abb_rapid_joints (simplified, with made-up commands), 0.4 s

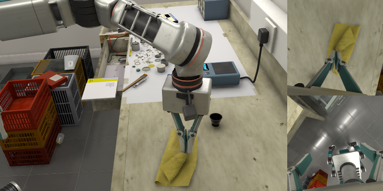R joints 127 3 -93 89 -101 107 -129, 492 58 195, 0 0 -100, 0 -100 0, 144. L joints 108 42 -99 59 129 -104 -19, 719 441 43, -1 0 -100, -93 -37 1, 1. Torso joints 179. Camera 1000 -33 559, -54 64 -55, 80 60 -8
T_ROB_R: MoveAbsJ [127.4,2.7,-93.1,89.1,-100.9,107.5,-128.8], v10, fine, tool0;
T_ROB_R: g_MoveTo 143.9;
T_ROB_L: MoveAbsJ [108.2,41.9,-99.4,59.2,129.2,-104.5,-18.9], v10, fine, tool0;
T_ROB_L: g_MoveTo 1.4;
Set_torso [178.5];

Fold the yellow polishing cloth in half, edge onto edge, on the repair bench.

T_ROB_R: MoveAbsJ [127.1,2.7,-93.2,89.0,-100.9,107.4,-128.9], v10, fine, tool0;
T_ROB_R: g_MoveTo 143.8;
T_ROB_L: MoveAbsJ [106.6,40.4,-100.6,56.0,127.9,-101.0,-22.2], v60, fine, tool0;
T_ROB_L: g_MoveTo 0.4;
Set_torso [179.4];
